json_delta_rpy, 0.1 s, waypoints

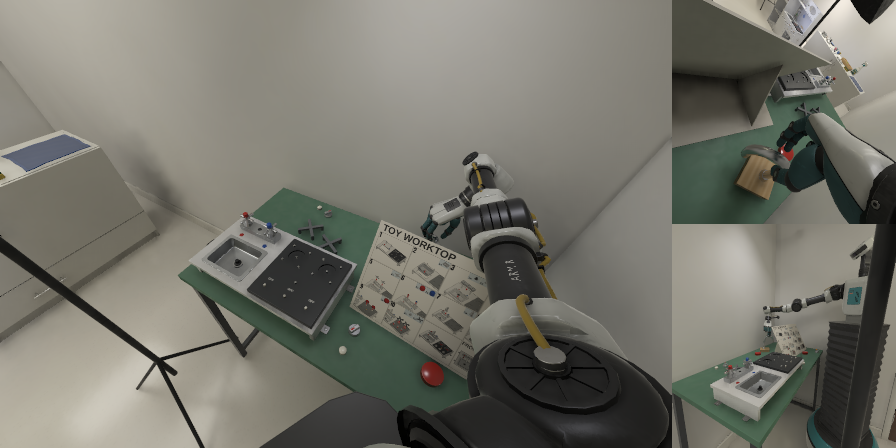R 393 -606 966, 6 -2 -100, 42 91 1, 29, tips 15 25 124, 24 69 125, 6 69 126, -10 40 66, -21 39 60. Base. Head -30 44. Camera 62 -48 1568, 62 -36 -70, -50 -87 0

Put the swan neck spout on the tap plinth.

{"arm": {"position": {"x": -0.4, "y": -4.4, "z": -1.4}, "rotation": {"roll": -1.1, "pitch": -0.9, "yaw": -0.4}, "thumb": {"thumb_x": 0.0, "thumb_y": -0.6, "thumb_z": -0.2}, "index": {"index_x": 0.0, "index_y": 0.2, "index_z": 0.0}, "middle": {"middle_x": 0.0, "middle_y": 0.5, "middle_z": -0.4}, "ring": {"ring_x": 0.0, "ring_y": 0.0, "ring_z": 0.2}, "little": {"little_x": 0.3, "little_y": 0.0, "little_z": 0.3}}, "base": {"forward": 0.2, "left": 0.0, "turn_left": 0.0}, "head": {"pan": 0.1, "tilt": 0.0}}
